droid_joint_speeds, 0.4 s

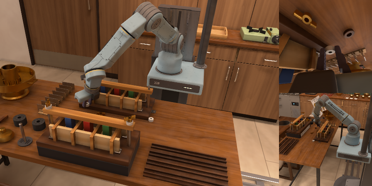R joints 10 54 -29 93 -1 42 -109, 526 -320 58, -14 -26 -96, 88 -47 0, 22. Torso joints 590. Base. Camera 1417 124 704, -84 -19 -51, -24 97 5

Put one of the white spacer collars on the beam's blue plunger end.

[0.03, -0.52, -0.04, 0.13, -0.33, 0.28, -0.37, 0.83, -0.001, 0.000, 0.000, 0.000]
